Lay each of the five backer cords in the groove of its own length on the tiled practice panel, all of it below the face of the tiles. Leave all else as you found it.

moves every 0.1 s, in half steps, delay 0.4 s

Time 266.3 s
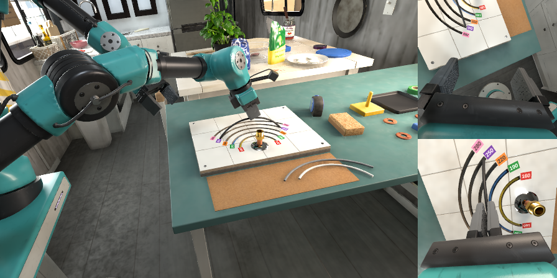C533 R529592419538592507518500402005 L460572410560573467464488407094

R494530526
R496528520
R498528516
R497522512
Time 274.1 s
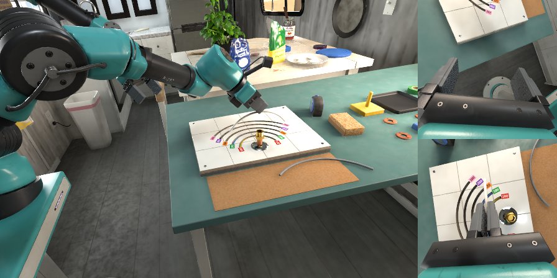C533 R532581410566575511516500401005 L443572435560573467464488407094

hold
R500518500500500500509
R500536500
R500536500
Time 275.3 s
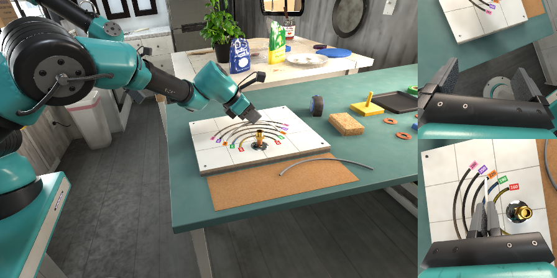C533 R530591413565575511518500402005 L443572435560573467464488407094

R495528524
R497526518
R497524514
R499520508
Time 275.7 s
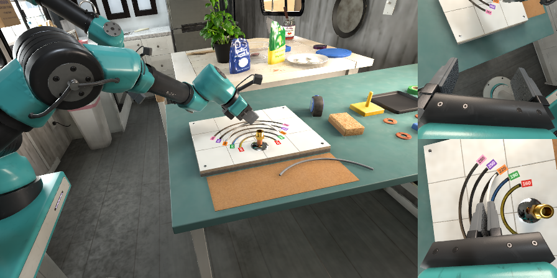C533 R529595420565575511518500402005 L443572435560573467464488407094

R500516504
hold
R500504500502500501511
hold
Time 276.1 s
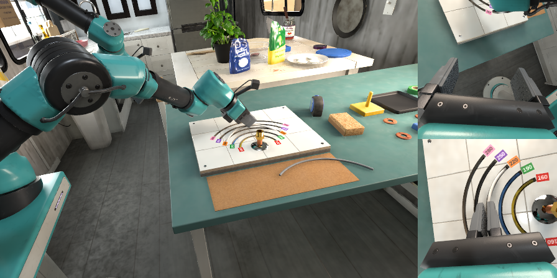C533 R528601424565575511518500402005 L443572435560573467464488407094

R500500500500500500500
hold
hold
hold
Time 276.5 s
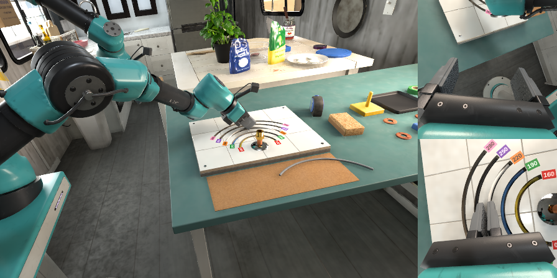C533 R528603425565575512518500402007 L443572435560573467464488407094

R497476492500498500500
R495452481499496502500
R493428469499494504500
R494422461499492504500
R501424447498490506500
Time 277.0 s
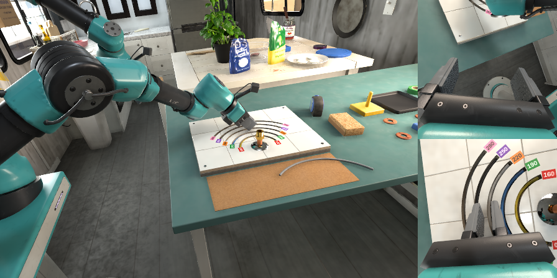C533 R528603425565575512518500402016 L443572435560573467464488407094

R512438432496486509500
R522462421496482511500
R530486413496480511500
R536498409495478513500
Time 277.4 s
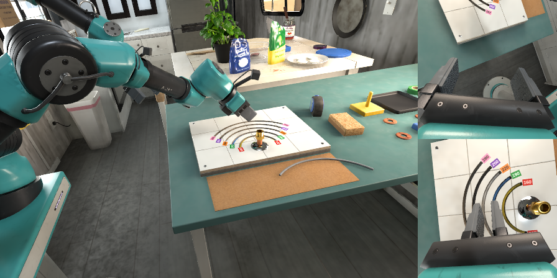C533 R526589418563576514522500402016 L443572435560573467464488407094

R535504411495476513500
R532506412496482509500
R528506412498488506500
R521506429498492506500
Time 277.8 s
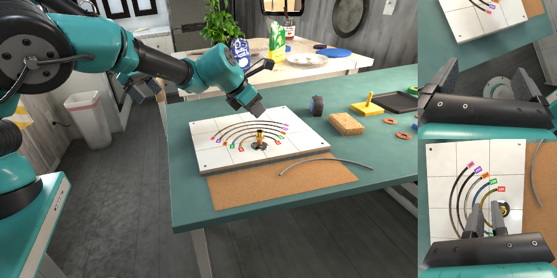C533 R531580402555581520535499406016 L443572435560573467464488407094

R514504448499494504500
R506502472
hold
hold
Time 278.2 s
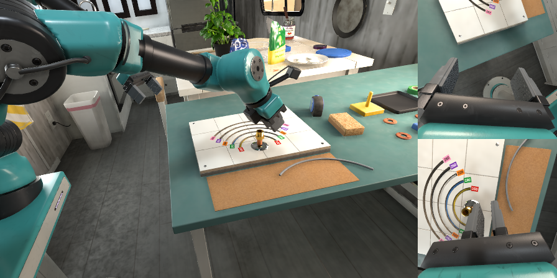C533 R538581382546585525547500412016 L443572435560573467464488407094

hold
R522512504501512498500
R545526507500522494500
R558536510501528492500
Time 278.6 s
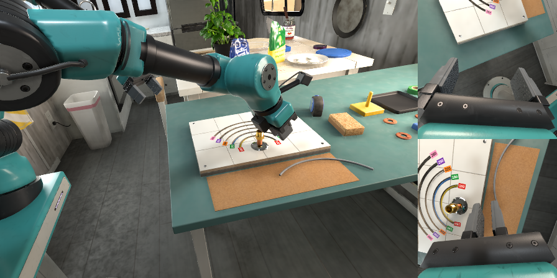C533 R540582375544586526550500413016 L443572435560573467464488407094

R565536510503532493500
R568542512503532493500
R568540512502532490500
R568540512502534490500
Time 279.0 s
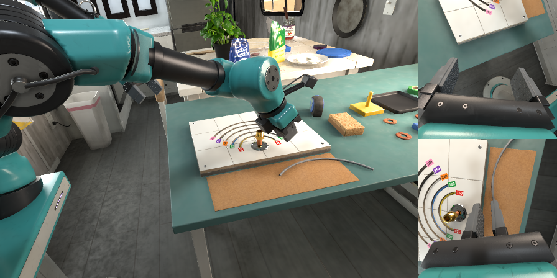C533 R545585376548585522542499409016 L443572435560573467464488407094

R565538510502532490500
R550534509501524492500
R535528505500518494500
R521530502500510496500
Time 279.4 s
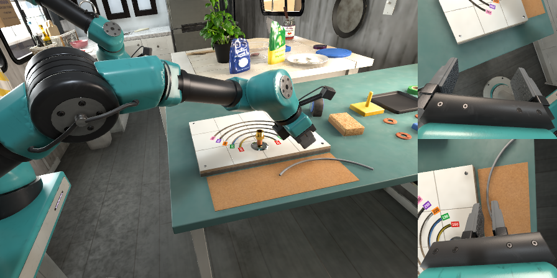C533 R557592378555583512522499403016 L443572435560573467464488407094

R512534503
R508530501
R506530502
R502518501
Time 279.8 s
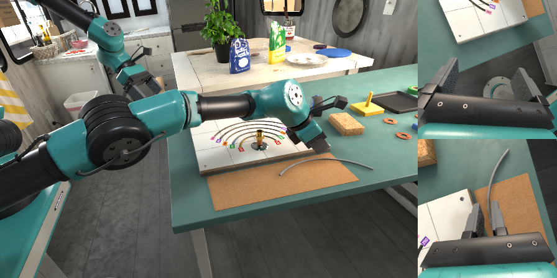C533 R569600380561579501502500400016 L443572435560573467464488407094

hold
R500500500
hold
R500500500500500500497
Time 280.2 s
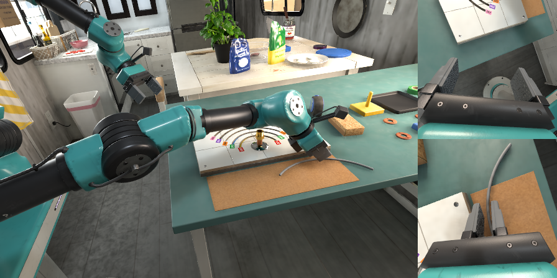C533 R571607380562579499499500400016 L443572435560573467464488407094

R500500500500500500496
hold
R500500500500500500497
hold
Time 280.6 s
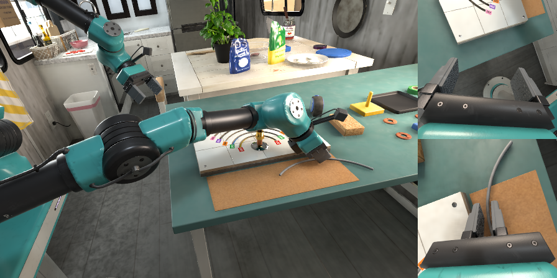C533 R572608380562578499499500400016 L443572435560573467464488407094

R500500500500500500497
hold
hold
R500498500
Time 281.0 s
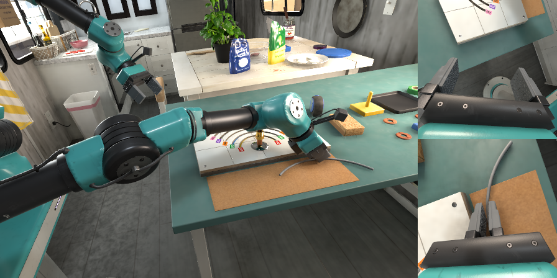C533 R572608380562578499499500400009 L443572435560573467464488407094

R498488499
R494474500500498500509
R488452497500496500500
R484430496500496500500
R480414496502494501500
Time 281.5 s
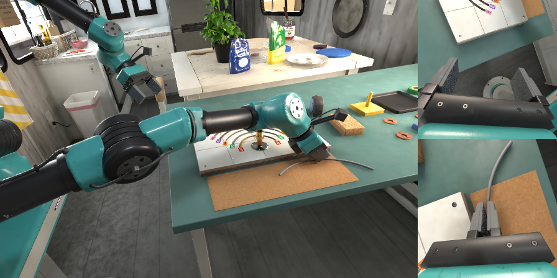C533 R572608380562578499499500400005 L443572435560573467464488407094

R475408499502492501500
R466414510500492500500
R459428527499492502500
R451450548499494502500
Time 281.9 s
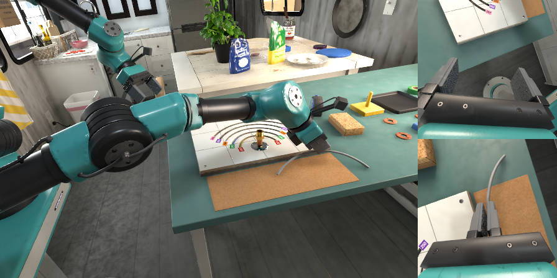C533 R570600379562578500501500400005 L443572435560573467464488407094

R443472564500494500500
R436488576500494500500
R437498578500494500500
R438504581500494500500
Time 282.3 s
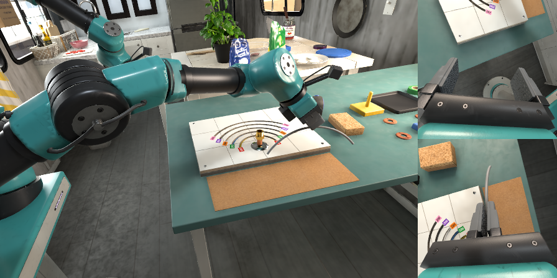C533 R562580382562578505507500400005 L443572435560573467464488407094

R440504577500496500500
R440506577500496500500
R441510574500494500500
R449514559
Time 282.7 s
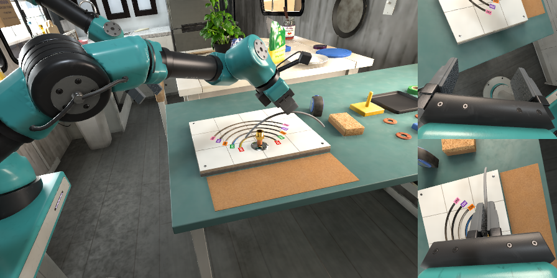C533 R549576398562578507512500401005 L443572435560573467464488407094

R457516550500496500500
R466516536
R479512522
R489506511
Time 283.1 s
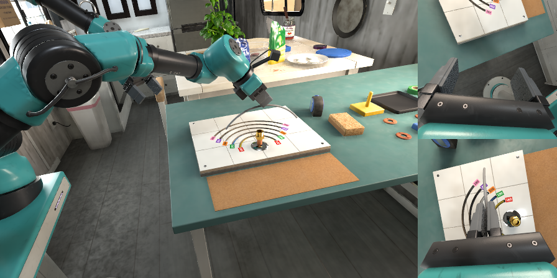C533 R536578414562578509515500401005 L443572435560573467464488407094

hold
hold
hold
R500520500
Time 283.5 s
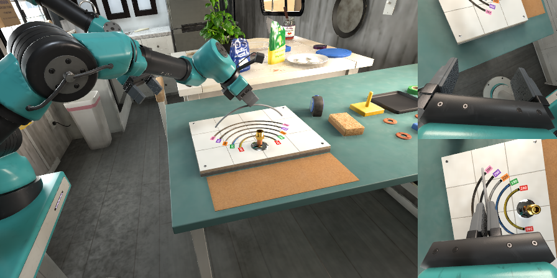C533 R528581422562578510517500401005 L443572435560573467464488407094

R500538500502498501500
R500538500
R500526500500500500500
R499518508
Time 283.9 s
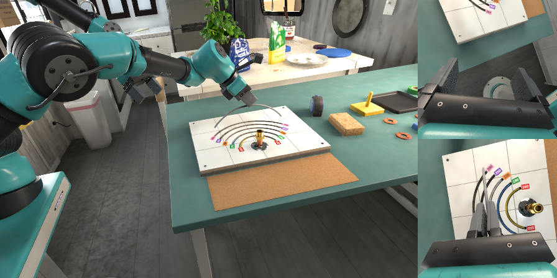C533 R528581423562578510517500401005 L443572435560573467464488407094

R499516514
R495516524
R494520532
R493522534
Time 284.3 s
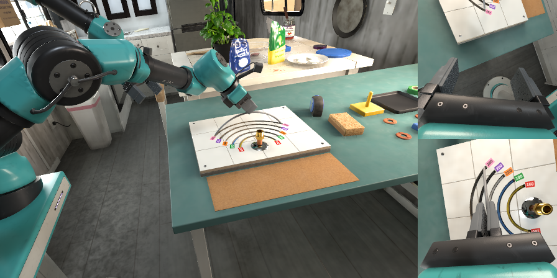C533 R528588423561578511518500402005 L443572435560573467464488407094

R494524532
R495528530
R497532525
R499530519
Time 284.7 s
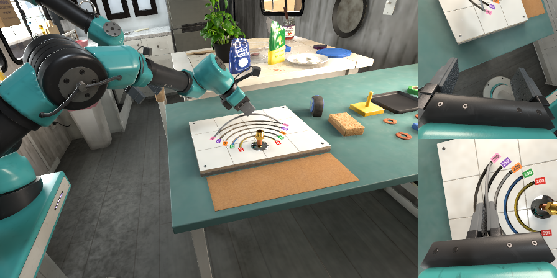C533 R527591427561578511518500402005 L443572435560573467464488407094

R497528514
R498522510
R498518506
R499510502
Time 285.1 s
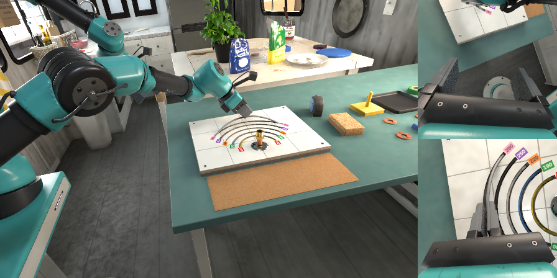C533 R526598434561578511518500402005 L443572435560573467464488407094

R500502500500500500511
hold
hold
hold
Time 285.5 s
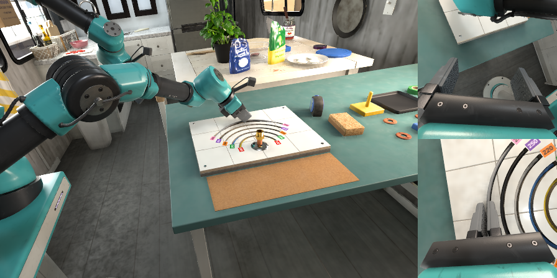C533 R526603437561578511518500402005 L443572435560573467464488407094

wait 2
R498474495500500500540
R494446489500500500540
R496428473500500500540
R501424453499500502540
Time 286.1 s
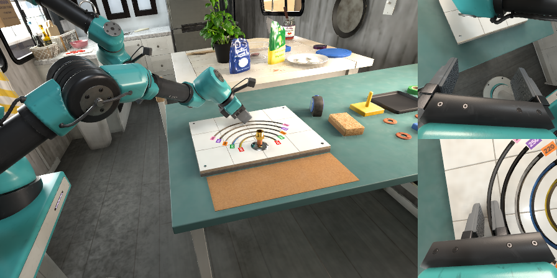C533 R526603437561578511518500402016 L443572435560573467464488407094

R510430431500500500540
R514444420500500500540
R517454412499500502540
R518456417500500500532
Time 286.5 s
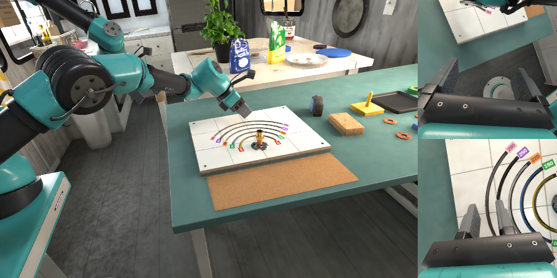C533 R525594434561578511518500402035 L443572435560573467464488407094

R514464430
R510476452
R505488476
hold
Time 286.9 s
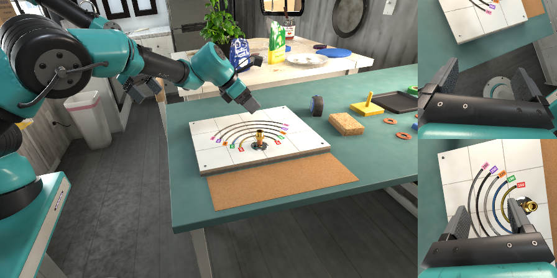C533 R527580417561578511518500402071 L443572435560573467464488407094

R500500500
hold
R496498499499500502500
R479494498499500508500
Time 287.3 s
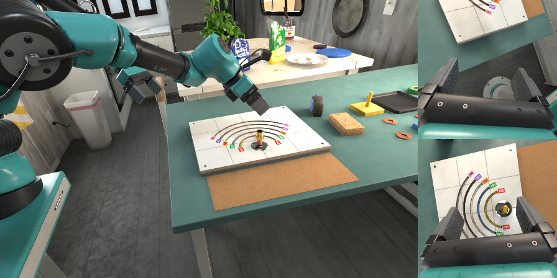C533 R530575406562578511518500402094 L443572435560573467464488407094

R458490497498500516500
R440486494496500522500
R432484493494500526500
R440484494495500524500
R455492495497500518500
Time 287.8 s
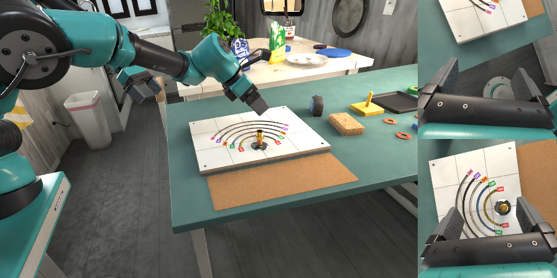C533 R528574406559580511518500402094 L443572435560573467464488407094

R477496498498500510500
hold
hold
R500500500
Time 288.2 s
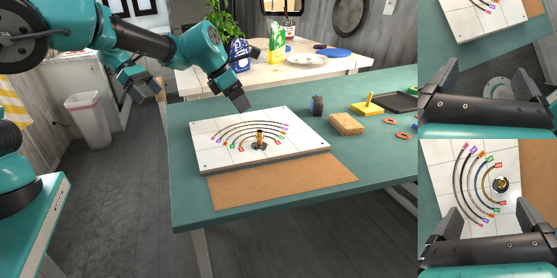C533 R516571404547588508518500402094 L443572435560573467464488407094

hold
hold
hold
hold
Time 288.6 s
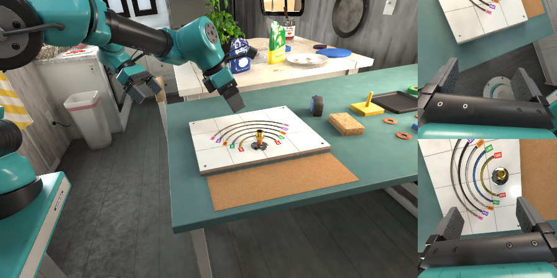C533 R512570404541591508518500402094 L443572435560573467464488407094

hold
hold
hold
hold
